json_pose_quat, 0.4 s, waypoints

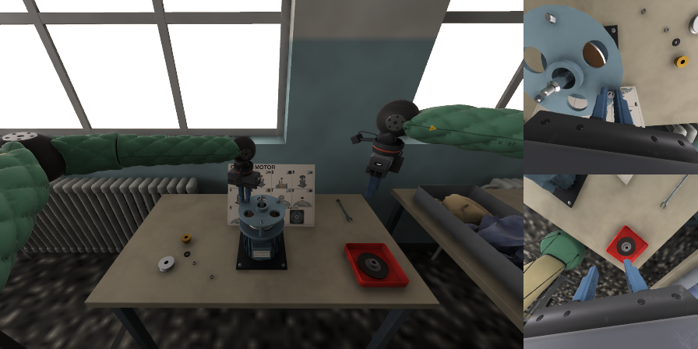R 634 -329 372, 0 0 -100, 77 -64 0, 46. L 759 63 239, 0 1 -100, 31 95 0, 12. Base. Head 0 30. Camera 154 -2 708, 86 0 -51, 0 -100 0
{"right": {"position": [0.634, -0.329, 0.372], "rotation": [0.000, -0.906, -0.423, 0.000], "gripper": 0.046}, "left": {"position": [0.759, 0.063, 0.239], "rotation": [0.002, -0.158, -0.987, -0.003], "gripper": 0.012}, "base": [0.000, 0.000, 0.000], "head": [0.001, 0.525]}

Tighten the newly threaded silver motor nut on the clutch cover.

{"left": {"position": [0.759, 0.062, 0.239], "rotation": [-0.001, -0.576, -0.818, -0.001], "gripper": 0.000}, "head": [-0.002, 0.526]}
